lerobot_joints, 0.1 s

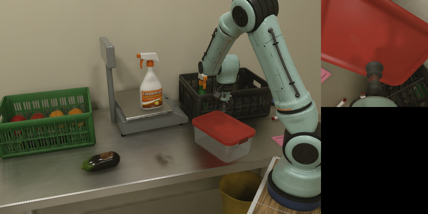R joints -8 23 -41 123 23 41 27, 595 -294 177, 0 0 -100, 97 26 0, 0. Camera 220 828 777, 46 -76 -45, -86 -51 -2
{"j1.pos": -8.0, "j2.pos": 23.4, "j3.pos": -40.5, "j4.pos": 123.0, "j5.pos": 22.8, "j6.pos": 41.2, "j7.pos": 27.3, "grip.pos": 0}

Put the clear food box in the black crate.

{"j1.pos": -3.8, "j2.pos": 27.7, "j3.pos": -36.3, "j4.pos": 123.6, "j5.pos": 27.2, "j6.pos": 36.6, "j7.pos": 23.3, "grip.pos": 0}
